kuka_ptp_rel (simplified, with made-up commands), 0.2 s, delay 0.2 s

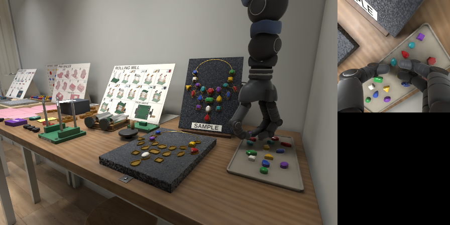R joints -14 96 -99 90 25 5 -162, -83 -902 28, 3 -1 -100, -27 -96 0, 18, tips 0 -21 159, 15 19 160, -15 19 160. Torso joints 946. Base. Camera -388 -424 228, 84 -50 -23, -51 -86 -1

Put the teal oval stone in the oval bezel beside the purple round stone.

PTP_REL {A1 0.06, A2 -0.62, A3 0.18, A4 -0.69, A5 -0.24, A6 0.03, A7 0.11}
GRIP(17.4)
